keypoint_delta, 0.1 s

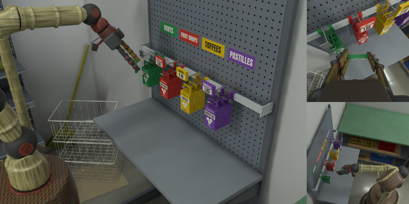R -100 562 1290, 56 82 14, 18 4 -98, 59. Base. Camera 924, -2 51 86, 100 4 0

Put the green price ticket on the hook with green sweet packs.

R503466529487497514509496532 B500500500
